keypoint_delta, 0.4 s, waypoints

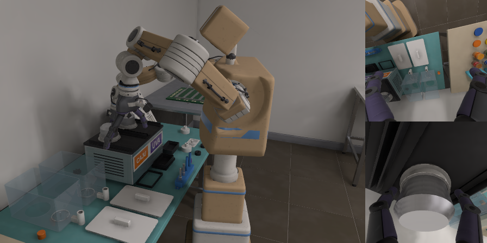R -365 647 1415, -26 96 -6, 26 1 -96, 124, tips 0 -71 146, 0 70 147. L -165 397 852, -7 100 4, -49 0 -87, 126, tips 0 94 133, 0 -94 134. Base. Camera 868, 1 37 93, 100 -3 0

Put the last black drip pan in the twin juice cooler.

R514467502505501508499501497t500491497i500509497 L500500500i500501500 B500500500
